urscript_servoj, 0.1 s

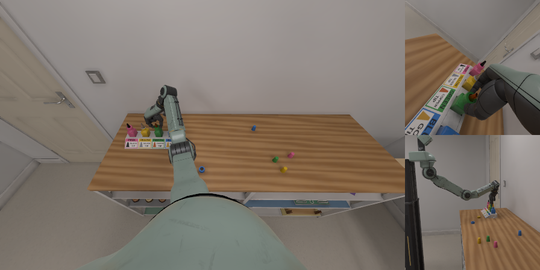R joints -20 51 60 36 -97 -65, 681 352 124, 0 0 -100, -7 100 0, 17, tips 19 30 149, 20 79 150, 8 54 76, -14 51 67. Torso joints 663. Base. Head 5 50. Camera 106 6 758, 64 5 -77, 8 -100 0
servoj([-0.3520, 0.8834, 1.0465, 0.6209, -1.6993, -1.1330])
rq_move(217)
set_thumb([0.019, 0.030, 0.149])
set_index([0.020, 0.079, 0.150])
set_middle([0.008, 0.054, 0.076])
set_ring([-0.014, 0.051, 0.067])
set_torso([0.663])
set_base([0.000, 0.000, 0.0000])
set_head([0.0804, 0.8788])

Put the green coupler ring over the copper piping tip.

servoj([-0.3508, 0.8754, 1.0509, 0.6164, -1.6866, -1.1285])
rq_move(250)
set_thumb([0.020, 0.040, 0.147])
set_index([0.021, 0.070, 0.148])
set_base([0.000, 0.000, 0.0001])
set_head([0.0823, 0.8797])
